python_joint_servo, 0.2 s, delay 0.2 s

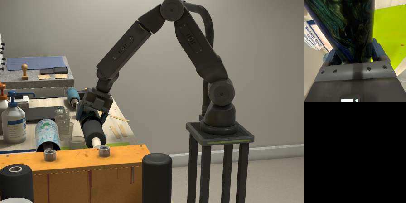R joints 18 28 112 21 19 -125, 433 -163 918, 41 -1 -91, -91 2 -41, 74. Camera 620 1566 1502, -23 -93 -28, -97 23 1
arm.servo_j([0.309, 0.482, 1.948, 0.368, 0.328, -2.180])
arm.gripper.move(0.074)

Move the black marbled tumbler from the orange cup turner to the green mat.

arm.servo_j([0.383, 0.449, 1.923, 0.584, 0.462, -2.374])
arm.gripper.move(0.064)
